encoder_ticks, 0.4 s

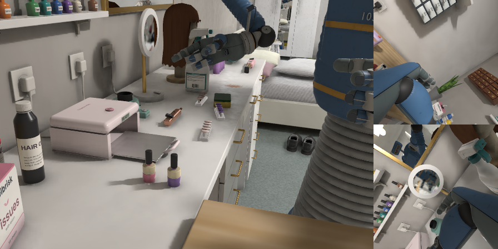R joints 99 57 27 141 -20 98 49, 572 -366 960, 92 37 -15, 32 -90 -29, 84, tips 27 -1 199, 27 147 200, 10 70 120, -18 64 107. L joints 115 52 9 130 -46 86 54, 634 328 1039, 73 -68 1, -68 -73 -1, 154, tips 26 17 196, 37 -167 199, 7 -168 200, -22 -169 194. Torso joints 278. Camera 1190 718 1169, -46 -82 -35, -88 48 2
3172,2695,2351,3657,1820,3159,2608,84,27,-1,199,27,147,200,10,70,120,-18,64,107,3352,2636,2151,3532,1529,3023,2668,154,26,17,196,37,-167,199,7,-168,200,-22,-169,194,278

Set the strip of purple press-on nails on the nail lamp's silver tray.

3067,2512,2577,3634,2192,3337,2601,68,27,8,198,27,137,200,11,70,118,-19,64,105,3387,2658,2117,3530,1509,3001,2682,154,26,17,196,37,-167,199,7,-168,200,-22,-169,194,278
